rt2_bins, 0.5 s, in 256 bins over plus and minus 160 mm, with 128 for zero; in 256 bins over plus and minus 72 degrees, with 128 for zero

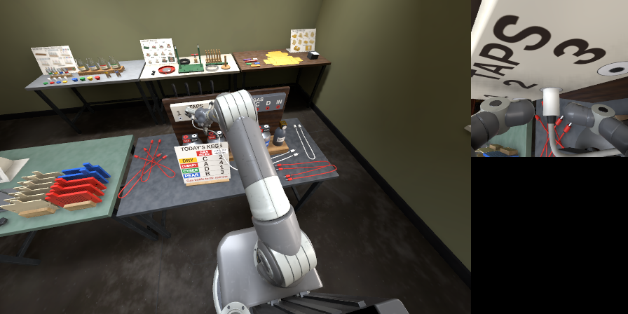R 869 249 1057, 64 61 -47, -4 -58 -81, 30, tips 0 -27 158, 30 124 157, 0 25 160, -30 127 154. Base. Camera 16 142 1667, 62 -12 -77, -19 -98 0

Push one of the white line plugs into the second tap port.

0 119 118 159 134 135 117 207 128 128 128 128 128 128 128 128 128 128 125 131 128 128 128
